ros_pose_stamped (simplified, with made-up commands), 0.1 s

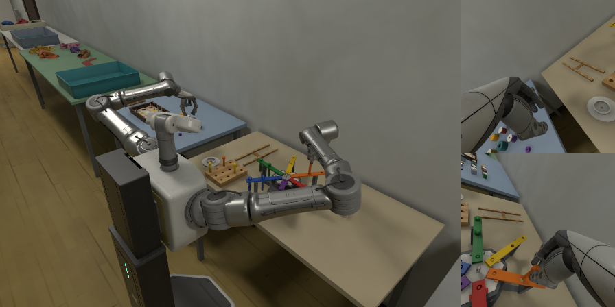R 676 -162 195, -1 5 -100, 74 67 3, 12, tips 16 35 135, 25 64 136, 6 62 136, -11 43 69. L 472 521 248, 0 0 -100, -100 4 0, 28, tips 15 -28 134, 26 -73 136, 7 -73 135, -11 -43 71. Base. Camera -362 -841 952, 54 66 -52, 77 -64 -1
right_pose: {position: {x: 0.6757, y: -0.1624, z: 0.1953}, orientation: {x: -0.407, y: -0.913, z: -0.020, w: 0.012}}
right_gripper: {position: 0.0115}
right_thumb: {thumb_x: 0.0159, thumb_y: 0.0351, thumb_z: 0.1351}
right_index: {index_x: 0.0247, index_y: 0.0637, index_z: 0.1359}
right_middle: {middle_x: 0.0063, middle_y: 0.0620, middle_z: 0.1358}
right_ring: {ring_x: -0.0107, ring_y: 0.0435, ring_z: 0.0692}
left_pose: {position: {x: 0.4723, y: 0.5213, z: 0.2477}, orientation: {x: 0.691, y: -0.723, z: 0.001, w: 0.001}}
left_gripper: {position: 0.0282}
left_thumb: {thumb_x: 0.0149, thumb_y: -0.0284, thumb_z: 0.1341}
left_index: {index_x: 0.0259, index_y: -0.0728, index_z: 0.1356}
left_middle: {middle_x: 0.0070, middle_y: -0.0728, middle_z: 0.1352}
left_ring: {ring_x: -0.0106, ring_y: -0.0434, ring_z: 0.0710}
base: {forward: 0.0000, left: 0.0000, turn_left: 0.000}

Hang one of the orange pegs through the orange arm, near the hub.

right_pose: {position: {x: 0.6755, y: -0.1619, z: 0.1915}, orientation: {x: -0.407, y: -0.913, z: -0.019, w: 0.012}}
right_gripper: {position: 0.0083}
right_thumb: {thumb_x: 0.0166, thumb_y: 0.0377, thumb_z: 0.1344}
right_index: {index_x: 0.0254, index_y: 0.0632, index_z: 0.1351}
right_middle: {middle_x: 0.0063, middle_y: 0.0608, middle_z: 0.1355}
right_ring: {ring_x: -0.0107, ring_y: 0.0435, ring_z: 0.0696}
left_pose: {position: {x: 0.4723, y: 0.5217, z: 0.2475}, orientation: {x: 0.691, y: -0.723, z: 0.000, w: 0.001}}
left_gripper: {position: 0.0286}
left_thumb: {thumb_x: 0.0151, thumb_y: -0.0287, thumb_z: 0.1341}
left_index: {index_x: 0.0259, index_y: -0.0729, index_z: 0.1356}
left_middle: {middle_x: 0.0069, middle_y: -0.0720, middle_z: 0.1351}
left_ring: {ring_x: -0.0106, ring_y: -0.0432, ring_z: 0.0711}
base: {forward: 0.0000, left: 0.0000, turn_left: -0.001}
